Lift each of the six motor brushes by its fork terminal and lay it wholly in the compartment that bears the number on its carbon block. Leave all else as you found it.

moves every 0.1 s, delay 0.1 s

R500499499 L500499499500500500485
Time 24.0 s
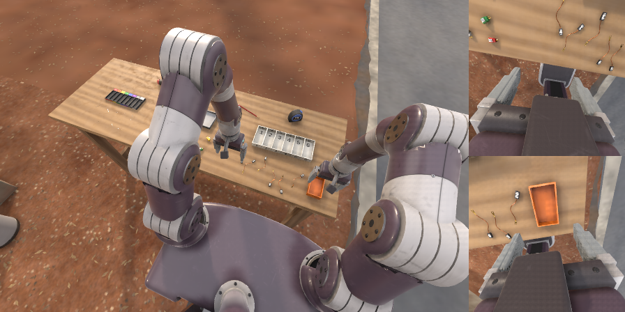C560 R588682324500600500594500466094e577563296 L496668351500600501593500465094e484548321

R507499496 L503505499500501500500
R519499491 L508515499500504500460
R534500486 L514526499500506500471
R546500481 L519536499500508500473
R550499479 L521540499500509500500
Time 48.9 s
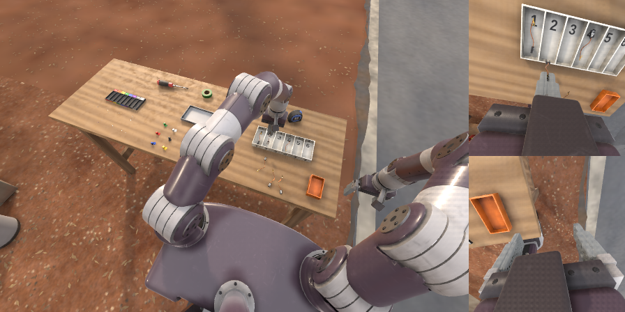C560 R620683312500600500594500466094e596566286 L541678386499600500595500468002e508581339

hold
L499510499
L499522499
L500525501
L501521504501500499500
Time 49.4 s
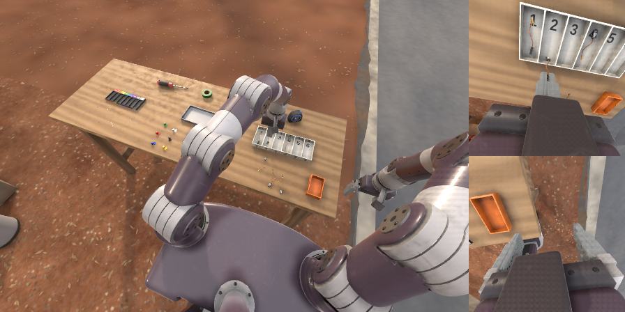C560 R620683312500600500594500466094e596566286 L541684386499600499595500468002e510587340

L503514511504500498500
L505508519507500497500
L507508523507500497500
L508512525508501497500
L507517523508500497500
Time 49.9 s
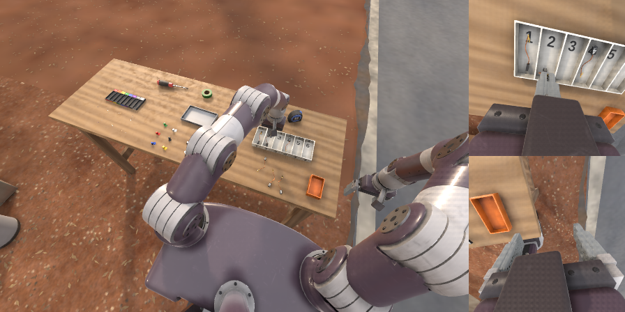C560 R620683312500600500594500466094e596566286 L544691393502600506595500468002e510594342

L506519520508500497500
L504521515508500497500
L502523510508500498500
L500521505
L499518501502500499500
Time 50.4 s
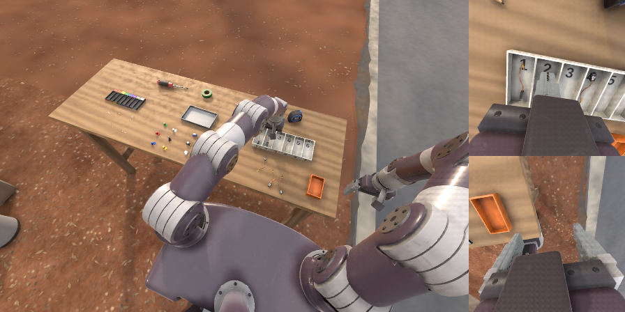C560 R620683312500600500594500466094e596566286 L547703403506598520595501468002e511610343

L499509500
L499502500
hold
L499500499
hold
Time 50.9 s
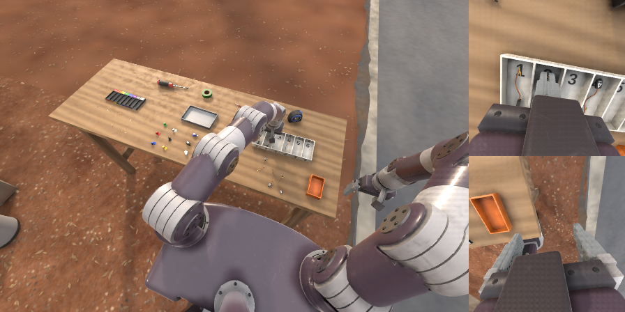C560 R620683312500600500594500466094e596566286 L547707404507597521595500468002e511612344

hold
hold
L499500499500500500510
hold
hold
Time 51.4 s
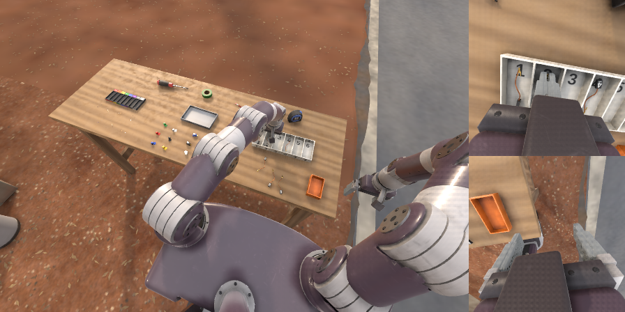C560 R620683312500600500594500466094e596566286 L547707404507597521595500468012e511612343

L499492500500501500500
L499480499499502500500
L496470493498505501500
L492466483496509502500
L488473470495511503500
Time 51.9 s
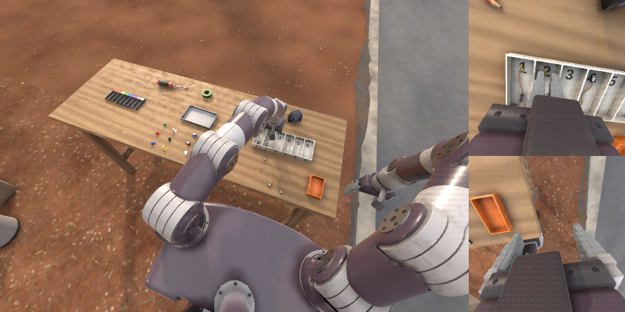C560 R620683312500600500594500466094e596566286 L547700402507598520593501464012e510604343

L483487457495511503500
L480497450494510503500
L480500449494510503503
L480500449495511504500
L479500448495511504500
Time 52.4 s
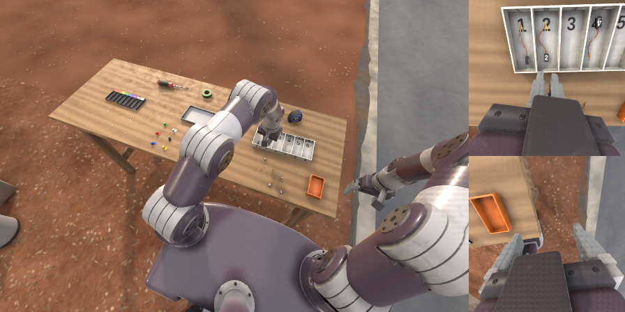C560 R620683312500600500594500466094e596566286 L538693378505599509583501445015e509582335

L480500450494510503500
L481500453494509503500
L485500462496508502500
L489500472497506502500
L493500484
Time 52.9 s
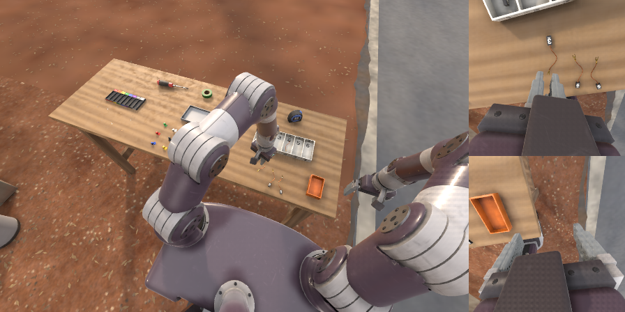C560 R620683312500600500594500466094e596566286 L530694356501600502573501432015e509575330

L497500494498501501500
L498499498499501500500
hold
L499499499
hold
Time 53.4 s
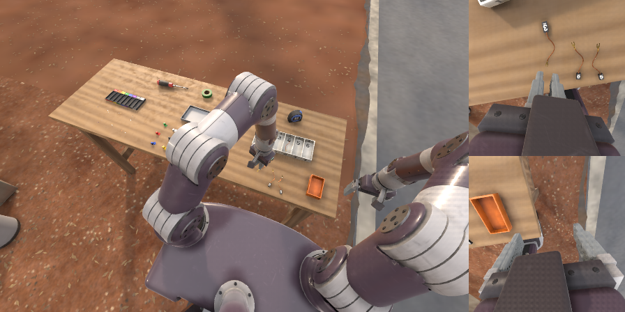C560 R620683312500600500594500466094e596566286 L528694352500600500571500430015e509574329

L499508500500499500500
L499523500500497500500
L499530500500496500500
L499528500500497500500
L498521500500498500500
L498514499
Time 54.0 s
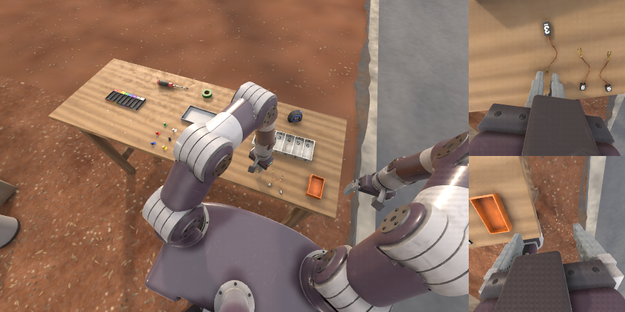C560 R620683312500600500594500466094e596566286 L528705352499600499574500433015e511584332

L499507499
L499502499501500499500
hold
L500500500500500500497
hold
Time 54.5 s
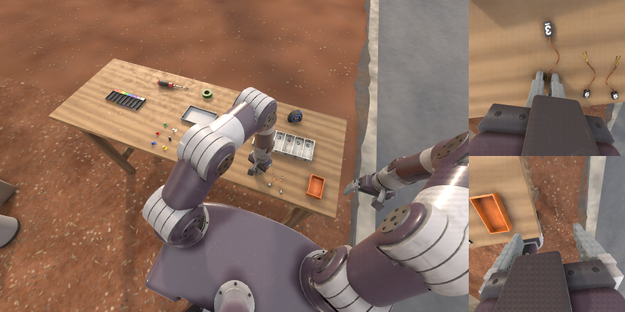C560 R621683312500600500594500466094e596566287 L528709353500600500575500434015e512587333

L499500500500500500497
L499500500500500500497
hold
L499500500500500500497
hold
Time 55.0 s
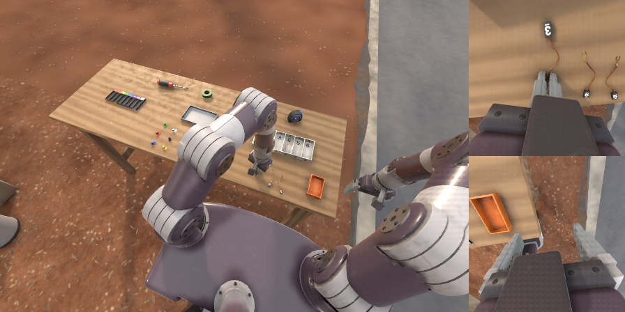C560 R620683312500600500594500466094e596566287 L528709353500600500575500434005e512587333

hold
L499500499
hold
L499500499500500500507
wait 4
L500489501500499500500
L502478505500497500500
L507467512501493499500
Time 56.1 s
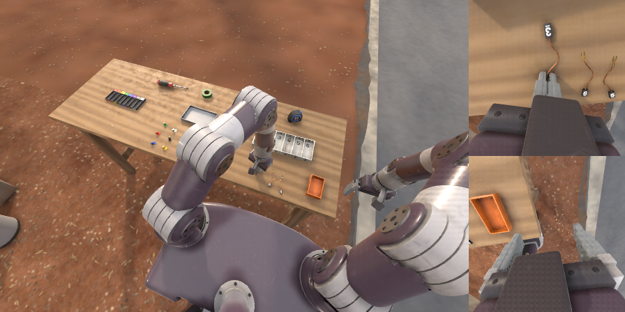C560 R620683312500600500594500466094e596566286 L529706353500600500576500435006e512586332

L511462518501490499500
L515462524500490500500
L518464528500490500500
L517463525501489500500
L516463520501488499500
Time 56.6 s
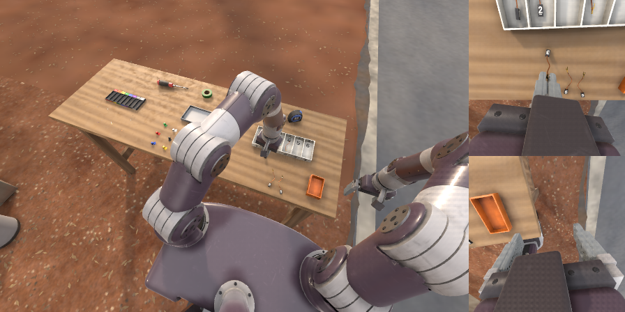C560 R620683312500600500594500466094e596566286 L537684366501600502587500451006e509573331

L522475523501490499500
L527489527501492500500
L525499525501493500500
L522500522501494499500
L516500515501496499500
